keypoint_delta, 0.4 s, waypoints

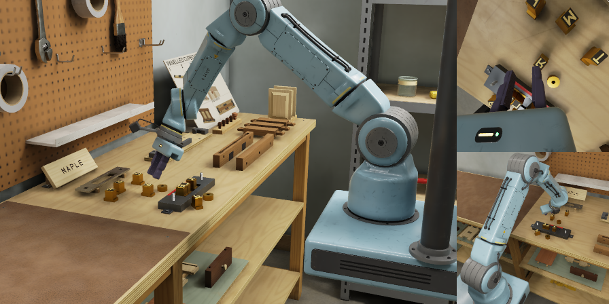R -192 480 1461, -42 87 -25, -47 3 88, 29. Base. Camera 551, 0 28 96, 100 -1 0

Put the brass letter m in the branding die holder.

R473503483451497564499490576 B500500500
